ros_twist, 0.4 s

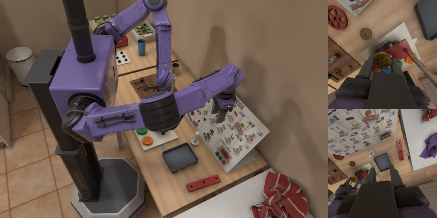R 560 -101 1106, 0 0 -100, 20 -98 0, 40. L 347 107 917, 0 1 -100, -36 -93 -1, 50. Base. Camera 287 -721 1825, 6 67 -74, 100 -3 5

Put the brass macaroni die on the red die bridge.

right_twist: {linear: {x: 0.000, y: 0.000, z: 0.000}, angular: {x: 0.00, y: 0.00, z: 0.00}}
right_gripper: {position: 0.040}
left_twist: {linear: {x: -0.015, y: -0.014, z: -0.021}, angular: {x: 0.00, y: 0.00, z: 0.00}}
left_gripper: {position: 0.040}
cmd_vel: {linear: {x: 0.000, y: 0.000}, angular: {z: 0.000}}
